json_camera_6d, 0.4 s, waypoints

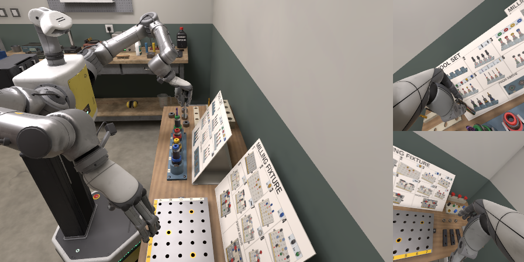R -145 192 511, -1 84 55, 86 28 -42, 104, tips 9 -10 133, 25 112 135, 7 113 135, -11 113 131. L -56 -137 1138, 5 83 55, -99 11 -6, 3, tips 16 -35 134, 17 -59 136, 7 -49 68, -11 -47 60. Base. Camera 735, 0 -84 -55
{"right": {"position": [-0.145, 0.192, 0.511], "rotation": [0.510, -0.469, 0.721, 0.860, 0.284, -0.424], "gripper": 0.104, "thumb": [0.009, -0.010, 0.133], "index": [0.025, 0.112, 0.135], "middle": [0.007, 0.113, 0.135], "ring": [-0.011, 0.113, 0.131]}, "left": {"position": [-0.056, -0.137, 1.138], "rotation": [0.112, 0.544, -0.831, -0.992, 0.107, -0.063], "gripper": 0.003, "thumb": [0.016, -0.035, 0.134], "index": [0.017, -0.059, 0.136], "middle": [0.007, -0.049, 0.068], "ring": [-0.011, -0.047, 0.060]}, "base": [0.000, 0.000, 0.000]}

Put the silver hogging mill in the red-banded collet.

{"right": {"position": [-0.145, 0.192, 0.511], "rotation": [0.510, -0.469, 0.721, 0.860, 0.284, -0.424], "gripper": 0.104, "thumb": [0.009, -0.010, 0.133], "index": [0.025, 0.112, 0.135], "middle": [0.007, 0.113, 0.135], "ring": [-0.011, 0.113, 0.131]}, "left": {"position": [-0.092, -0.093, 1.079], "rotation": [0.110, 0.545, -0.831, -0.993, 0.102, -0.065], "gripper": 0.000, "thumb": [0.018, -0.050, 0.130], "index": [0.020, -0.045, 0.131], "middle": [0.007, -0.049, 0.067], "ring": [-0.011, -0.046, 0.060]}, "base": [0.000, 0.000, 0.000]}
